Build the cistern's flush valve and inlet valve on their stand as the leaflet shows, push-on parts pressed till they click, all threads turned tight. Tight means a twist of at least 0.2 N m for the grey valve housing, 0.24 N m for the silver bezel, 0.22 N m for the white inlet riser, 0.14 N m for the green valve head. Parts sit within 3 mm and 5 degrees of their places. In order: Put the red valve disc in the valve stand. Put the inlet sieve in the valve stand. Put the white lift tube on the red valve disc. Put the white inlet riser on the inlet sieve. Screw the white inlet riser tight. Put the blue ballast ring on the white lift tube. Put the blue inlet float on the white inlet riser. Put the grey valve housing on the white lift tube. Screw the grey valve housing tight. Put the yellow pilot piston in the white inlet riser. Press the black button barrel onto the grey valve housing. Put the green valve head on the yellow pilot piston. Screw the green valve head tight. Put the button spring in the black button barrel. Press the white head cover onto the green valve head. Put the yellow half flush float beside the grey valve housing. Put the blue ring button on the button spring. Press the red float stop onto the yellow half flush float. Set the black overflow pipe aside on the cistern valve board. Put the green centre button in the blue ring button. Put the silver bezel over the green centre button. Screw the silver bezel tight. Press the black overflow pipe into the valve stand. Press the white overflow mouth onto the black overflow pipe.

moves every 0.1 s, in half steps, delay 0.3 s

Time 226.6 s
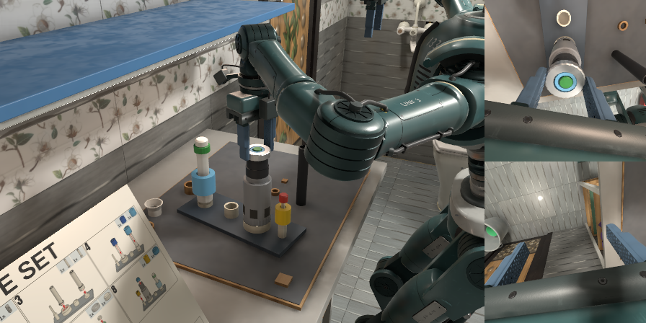C527 R597562570499600500455500411110e660537599 L511596444500600501584499554052e536557375

L500500498500608502500
L498500498500606500500
L498500498500606502500
L498500498500606502500
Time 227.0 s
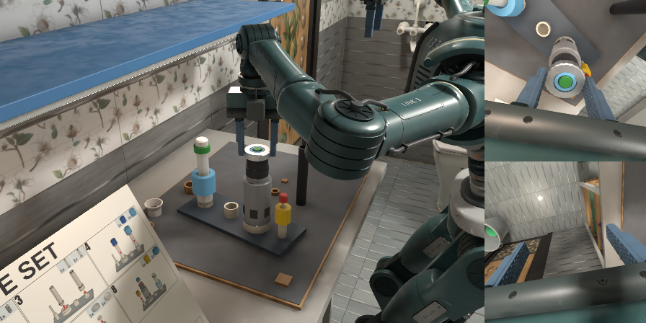C527 R597562571499600500455500411110e660537599 L511596444500600501598500479052e536557375

L498500498500606500500
L498500498500604502500e500498502
L498500500500586502500
L498500500500564500500
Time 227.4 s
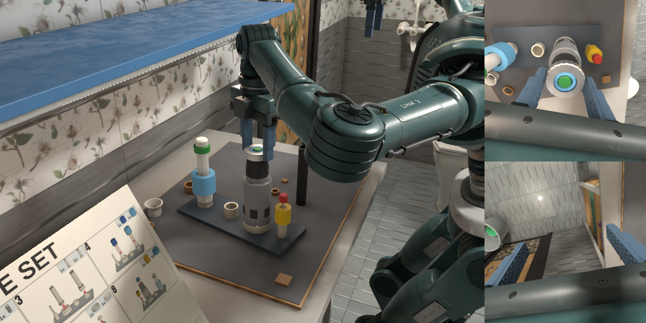C527 R597562570499600500455500411110e660537599 L511596444500600501555500417052e536558375

L498500500500536500500
hold
hold
L498500500500480500510
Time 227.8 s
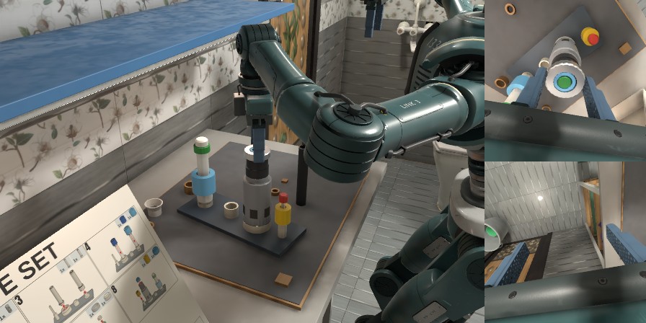C527 R597562570499600500455500411110e660537599 L511596444500600501502501400052e535558375

L498500500500456500509
L500500500500428500500
L500500500500408500500e502490500
L500500500500396500500
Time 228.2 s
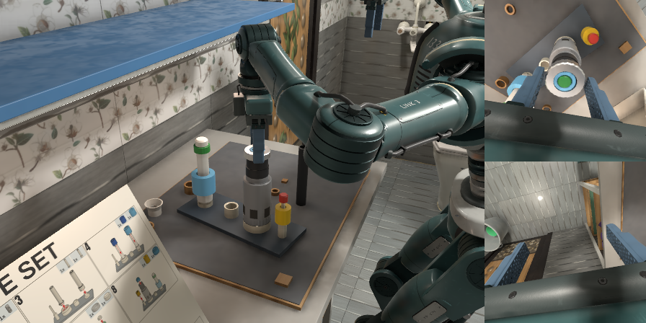C527 R597562570499600500455500411110e660537599 L511596444500600501509501400062e535558375

L500500500500394500500
L500500500500394500500
L500500500500394500500
L500500500500394500500
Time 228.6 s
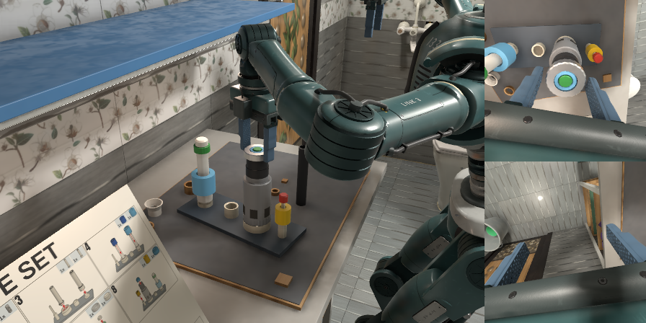C527 R597562570499600500455500411110e660537599 L510596444500600501569500428061e536557375

L500500500500394500500
L500500500500392500500
L500500500500392500500e500494502
L500500500500394498500
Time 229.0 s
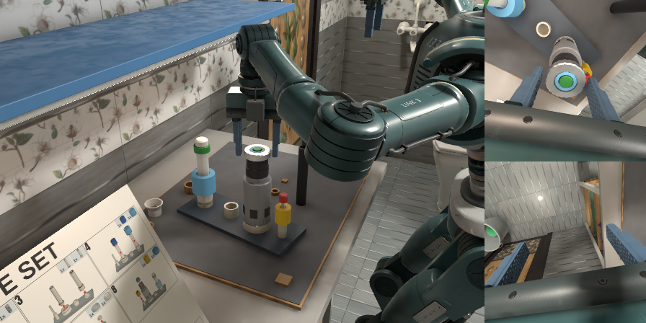C527 R597562570499600500455500411110e660537599 L510596444500600501600500497061e536557375

L500500500500394498500
L500500500500394500500
L500500500498394500500
L500500500500394500500e502490500
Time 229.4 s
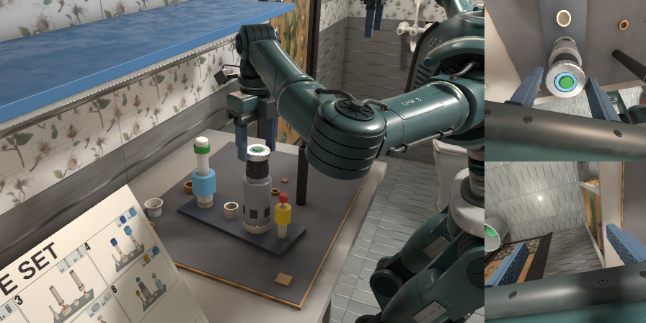C527 R597562570499600500455500411110e660537599 L510596444500600501573499569061e536557375

L500500500500394500500
L500500500500394500500
L500500500500394498500
L500500500500394498500
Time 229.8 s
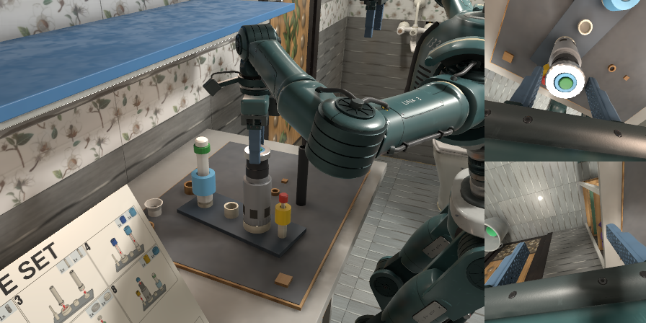C527 R597562570499600500455500411110e660537599 L510596444500600501504499600061e536556374

L500500500500392500500
L500500500498392500500
L500500500500396500500
L500500500500410500500
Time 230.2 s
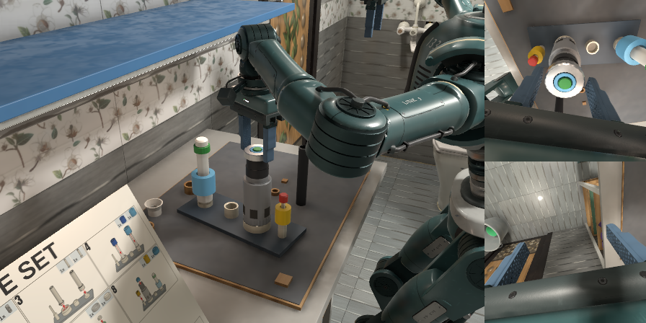C527 R597562570499600500455500411110e660537599 L510596444500600501432499574061e536556374

L500500500500430498500e502492498
L500500500500460498500
L500500500500486500500
hold
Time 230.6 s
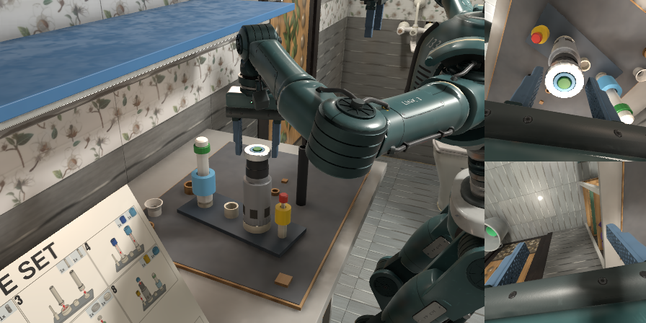C527 R597562570499600500455500411110e660537599 L510596444500600501401500512061e536556374

L500500500500500500488
hold
hold
hold
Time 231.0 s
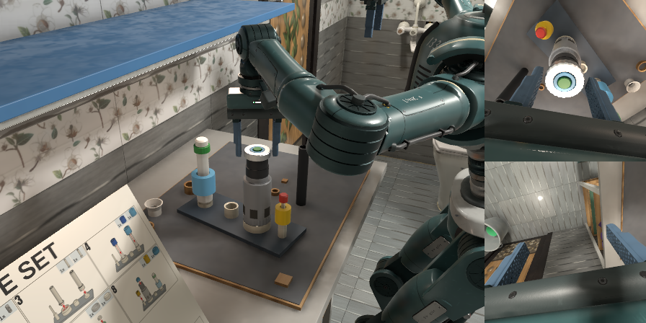C527 R597562570499600500455500411110e660537599 L510596444500600501400500501061e536555374

L500500500500504500500
L500500500500524500496
L500500500500548500500
L500500500500574500500
L500500500500594502500
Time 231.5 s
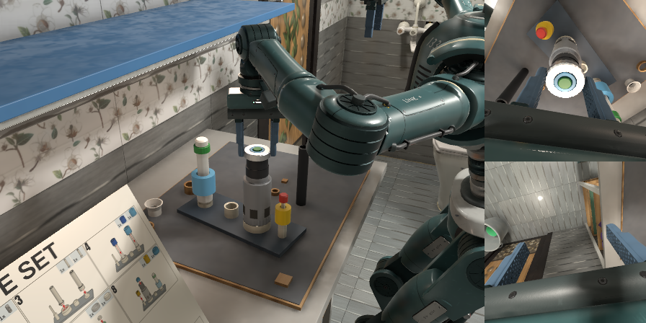C527 R597562570499600500455500411110e660537599 L511596444500600501400500501052e536555374

L500500500500604500500
L498500500500608500500
L500500500500608500500
L500500500500606500500e502494498
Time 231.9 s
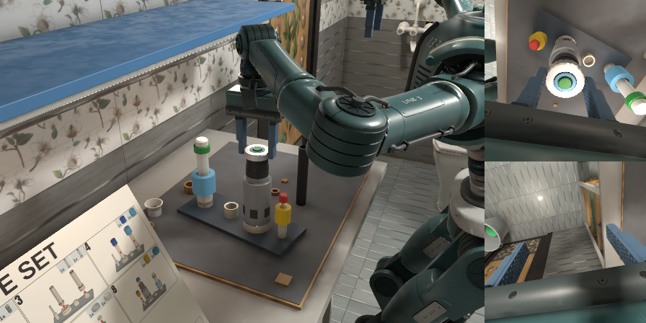C527 R597562570499600500455500411110e660537599 L511596444500600501413500549052e536556374

L500500500500606500500
L500500500500606500500
L500500500500608500500
L500500500500608500500
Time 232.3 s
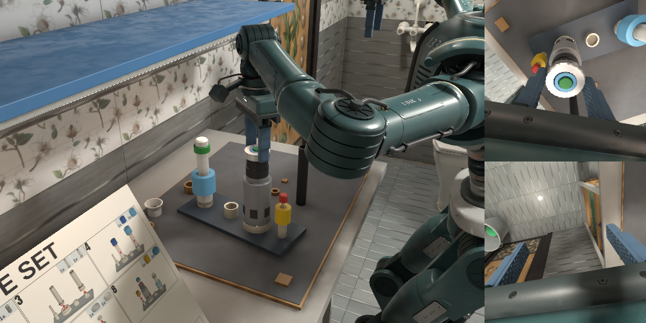C527 R597562570499600500455500411110e660537599 L511596444500600501473499596052e536556375

L500500500500606500500
L500500500500606500500
L500500500500606500500
L500500500500608500500e500500500
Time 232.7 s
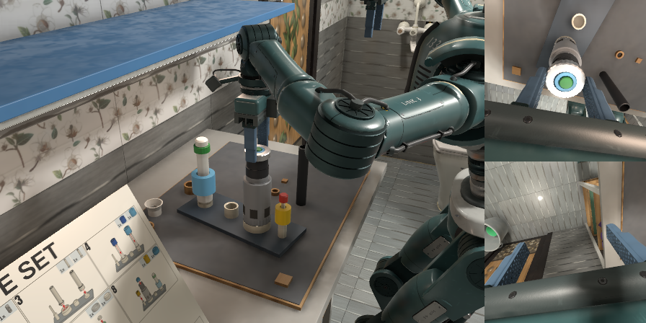C527 R597562570499600500455500411110e660537599 L511596444500600501549500587052e536557375

L500500500500608500500
L500500500500606500500
L500500500500606500500
L500500500500606500500e500496502
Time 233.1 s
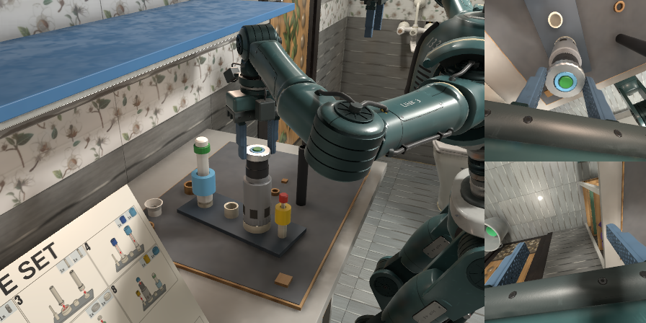C527 R597562570499600500455500411110e660537599 L511596444500600501596500528052e536557375

L500500500500606500500
L500500500500606500500
L500500500500608500500
L498500500500604500500
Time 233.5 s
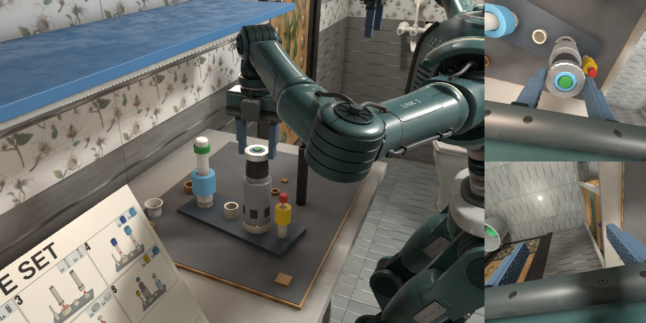C527 R597562570499600500455500411110e660537599 L511596444500600501588501452052e536557375

L498500500500586500500
L500500500500564500500
L500500500500536500500
hold
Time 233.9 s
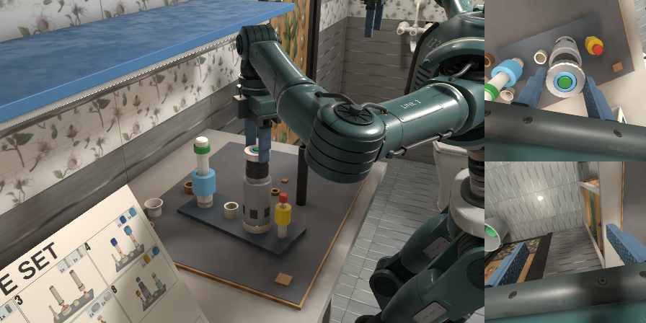C527 R597562570499600500455500411110e660537599 L511596444500600501530501404052e536558375

hold
hold
L498500500500482500510
L498500500500458500509e500492502
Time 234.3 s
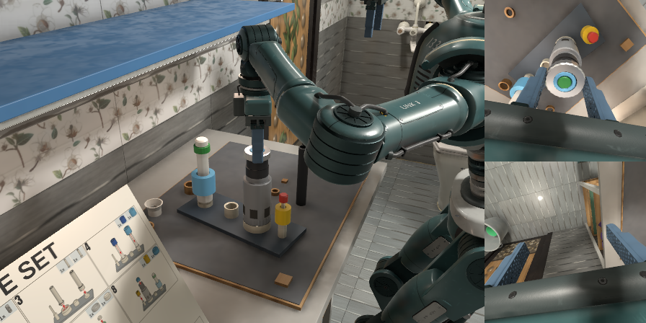C527 R597562570499600500455500411110e660537599 L511596444500600501500501400052e536559375

L500500500500428500500
L500500500500406500500
L500500500500396498500
L500500500500394498500
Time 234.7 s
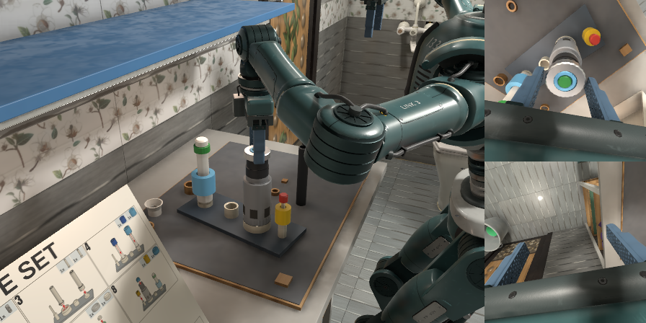C527 R597562570499600500455500411110e660537599 L510596444500600501514501401061e536558375

L500500500500394500500
L500500500498394500500e502492498
L500500500500394500500
L500500500500394500500
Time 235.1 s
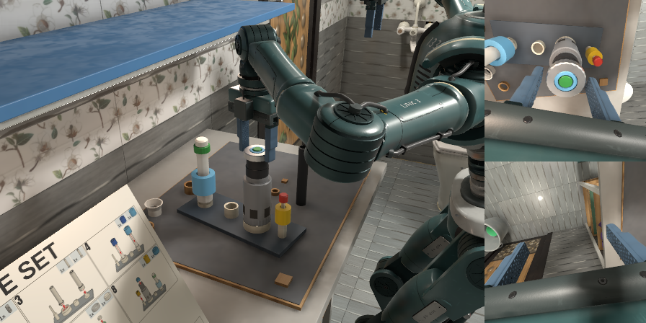C527 R597562570499600500455500411110e660537599 L510596444500600501576501435061e536558375

L500500500500394500500
L500500500500394500500
L500500500500394500500
L500500500500394498500
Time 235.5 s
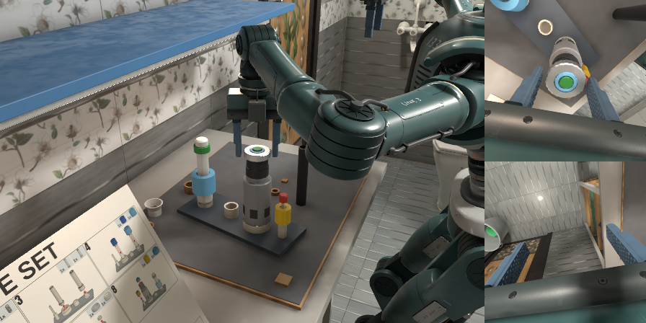C527 R597562570499600500455500411110e660537599 L510596444500600501600500507061e536557374

L500500500500392498500
L500500500500394500500e502490500
L500500500500394500500
L500498500500394500500
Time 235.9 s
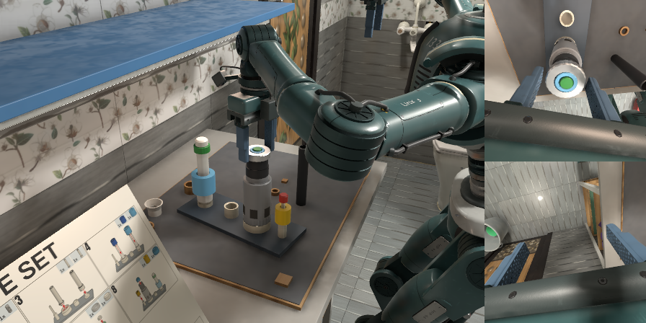C527 R597562570499600500455500411110e660537599 L510596444500600501566499575061e536557375

L500500500500394498500
L500500500500394498500
L500500500498394500500
L500500500498394500500
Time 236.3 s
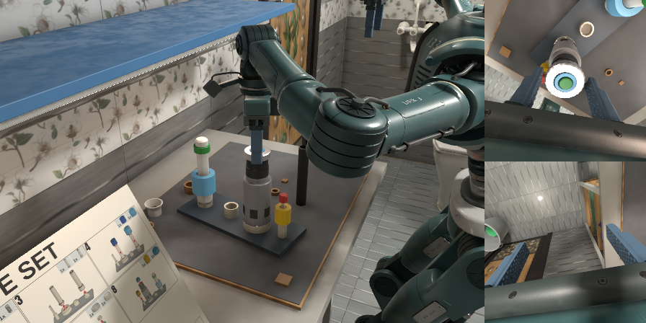C527 R597562570499600500455500411110e660537599 L510596444500600501494499600061e536556374

L502500500500392500500
L500500500500396500500e502494498
L500500500500410500500
L500500500500428500483
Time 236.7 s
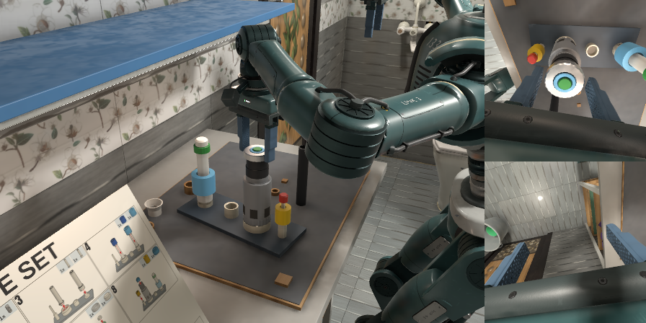C527 R597562570499600500455500411110e660537599 L510596444500600501426499567061e536556375

L500502500500458498500
L500500500
hold
L500500500500504500500
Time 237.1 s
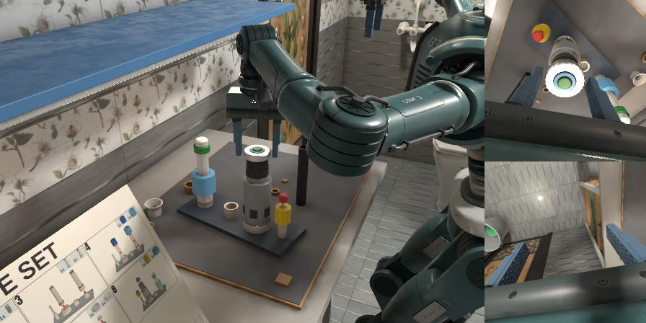C527 R597562570499600500455500411110e660537599 L510596444499600501400499507058e536556374

L500500500500524500500
L500500500500548500490
L500500500500574500500
L500500500500592500500
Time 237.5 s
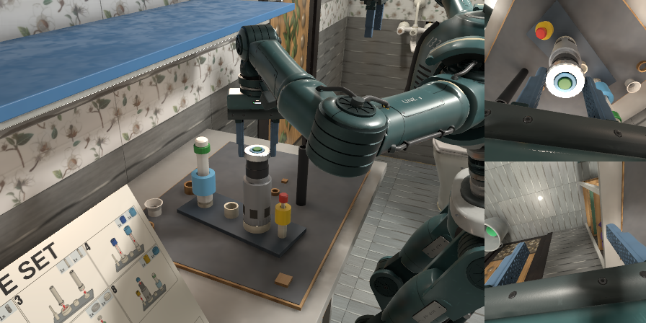C527 R597562570499600500455500411110e660537599 L511596444500600501400500501052e536556374

L500500500500600500500e502496498
L500500500500602500500
L500500500500602500500
L500500500500602500500
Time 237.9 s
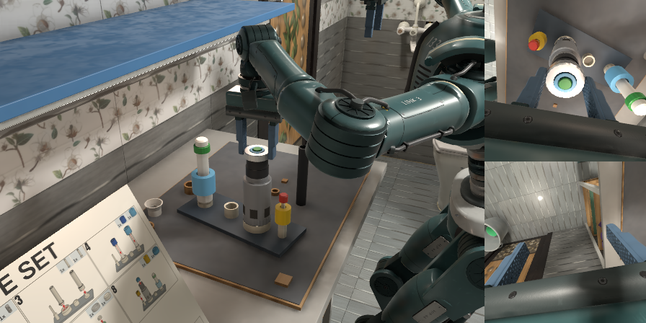C527 R597562570499600500455500411110e660537599 L511596444500600501413500549052e536556374

L500500500500602500500
L500500500500602500500
L500500500500602500500
L500500500500602500500e500498500
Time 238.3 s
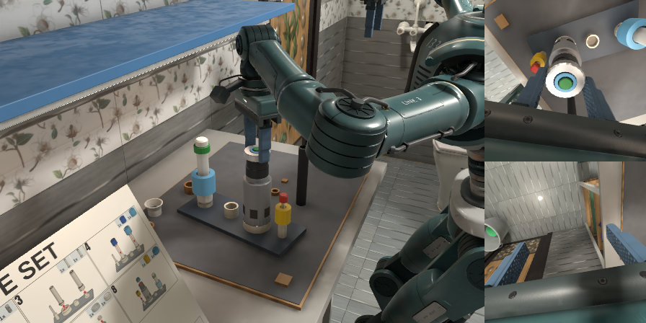C527 R597562570499600500455500411110e660537599 L511596444500600501469499595052e536556374

L500500500500600500500
L500500500500600500500
L500500500500602500500
L500500500500602500500
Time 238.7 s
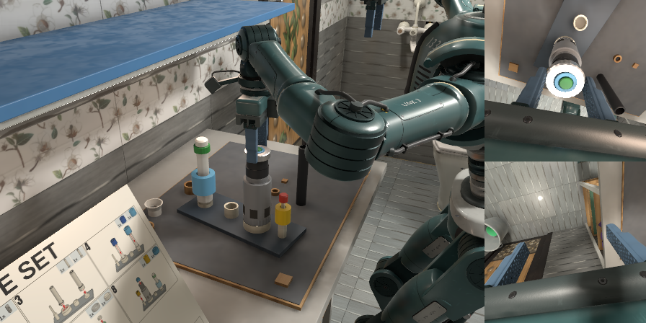C527 R597562570499600500455500411110e660537599 L511596444500600501542499591052e536557375

L500500500500602502500
L500502500500602502500e502498498
L500504500500602500500
L500506498500600500500
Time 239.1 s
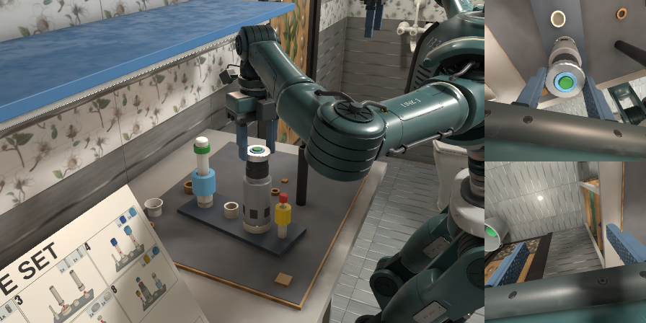C527 R597562570499600500455500411110e660537599 L511597444500600501588499547052e536558375

L500510498500596500500
L500512498500590500500
L500516498500582500500
L500520498500576500500e504502498
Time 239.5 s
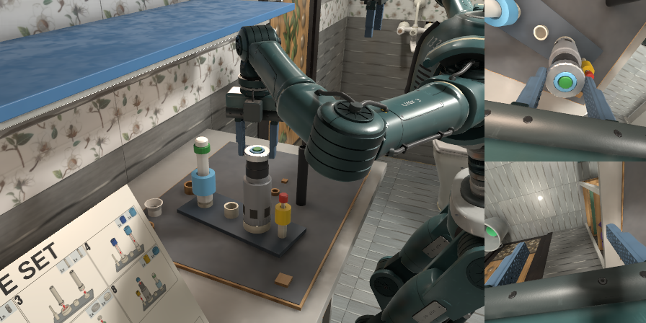C527 R598562570499600500455500411110e660537599 L511597444500600501594500467052e536558375

L500522498500572500500e504500496
L500524498500568500500
L500524498500562500500
L500524498500554500500
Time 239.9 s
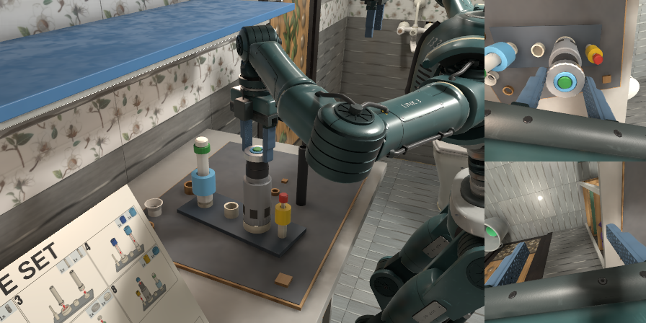C527 R598562571499600500455500411110e660537599 L511597444500600501558501418052e536558375

L500524498500546498500
L500524498500536498500
L502524498500520498500
hold
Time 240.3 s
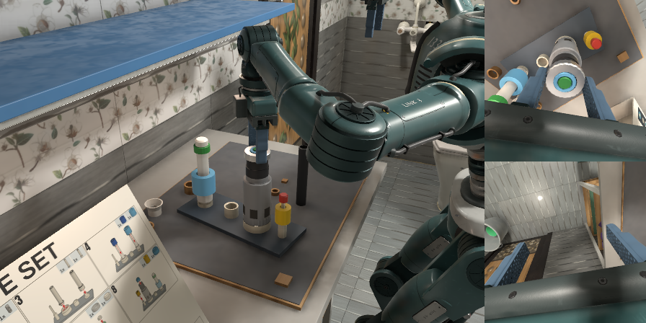C527 R598562571499600500455500411110e660537599 L511597444499600501520501402052e536558374

hold
L500512500
L498502500500500498510
L498500500
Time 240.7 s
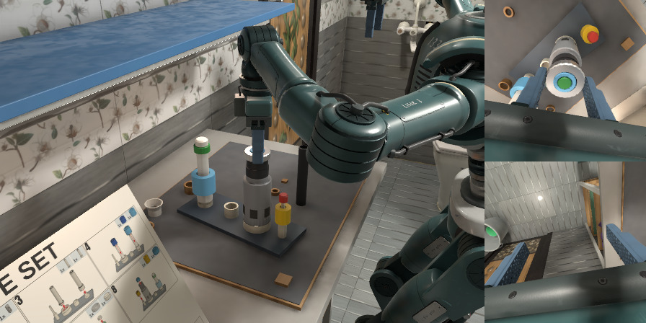C527 R598562571499600500455500411110e660537599 L511597444499600501499501400052e536558374

hold
L502498500
L500500500500496500500
L500500500500480500500
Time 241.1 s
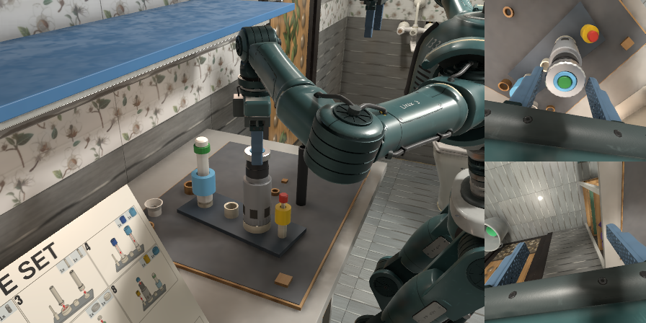C527 R597562570499600500455500411110e660537599 L510597444500600501499501400062e536558375

L500500500500460500500
L500500500500434500500
L500500500500412500500
L500500500500402498500e502494498
